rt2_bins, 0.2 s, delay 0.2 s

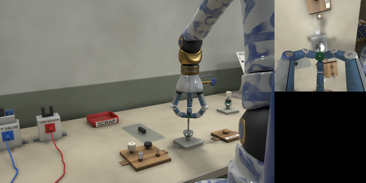R 441 -124 101, 0 -1 -100, -75 66 0, 22, tips 0 -21 132, 16 9 132, -16 9 132. Base. Camera -187 387 379, 87 -44 -23, -45 -89 -3

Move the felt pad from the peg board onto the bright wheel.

0 129 129 124 128 128 128 241 128 128 128 128 128 128 128 128 128 128 128 128
